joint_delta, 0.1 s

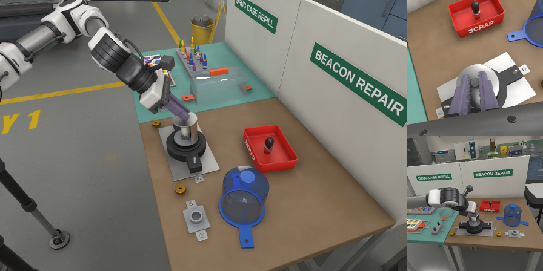R joints -38 100 79 129 114 75 -69, 696 -236 913, 60 -30 -74, -45 -89 0, 13. Torso joints 507. Camera 481 -725 1322, 36 64 -68, 88 -48 1

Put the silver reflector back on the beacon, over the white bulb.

R501498504497496499503495
